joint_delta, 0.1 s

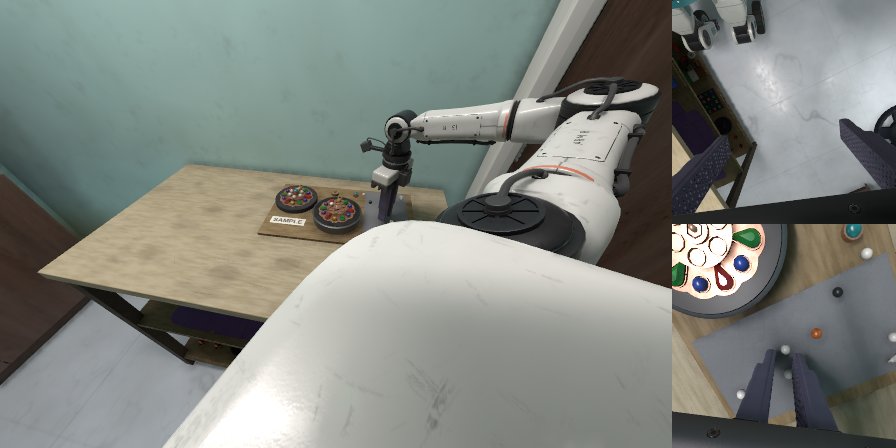R joints 68 114 -83 104 -85 75 3, 233 -600 41, 0 0 -100, -22 -98 0, 20. L joints -23 146 49 67 136 -115 23, 417 308 455, 0 0 -100, 0 100 0, 128. Torso joints 330. Base. Head -61 43. Camera 110 -72 484, 36 -64 -68, -87 -49 0

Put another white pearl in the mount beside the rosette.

R495495486497497482501500 B500500500
